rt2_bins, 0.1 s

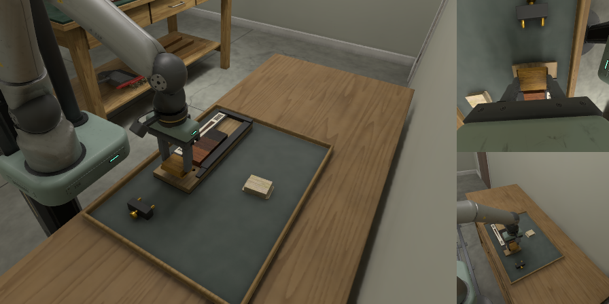R 437 77 72, 0 0 -100, -100 0 0, 55. Camera 815 -337 578, -38 66 -65, 85 52 3

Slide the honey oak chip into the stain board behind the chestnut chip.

0 128 128 125 128 128 128 150
